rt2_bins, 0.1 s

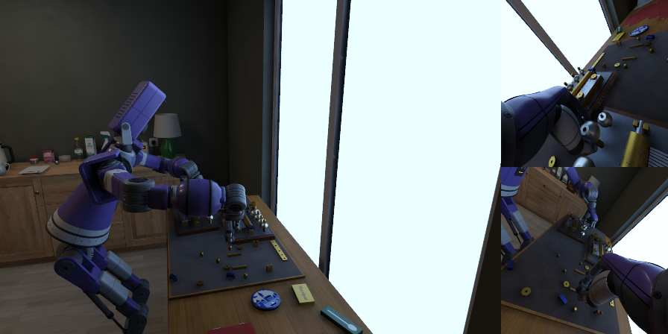R 468 -432 204, -1 0 -100, 18 98 0, 0, tips 15 42 124, 24 51 125, 6 50 125, -10 41 61. L 464 102 114, 3 -2 -100, -86 52 -4, 34, tips 15 -13 124, 24 -62 125, 6 -62 126, -10 -43 55. Base. Camera 274 -1424 748, 25 93 -27, 97 -26 0

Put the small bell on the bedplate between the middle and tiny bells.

0 128 128 128 128 128 128 255 128 128 128 128 128 128 128 128 128 128 128 128 128 129 125 128 128 128 204 128 128 128 128 128 128 128 128 128 128 128 128 128 128 128
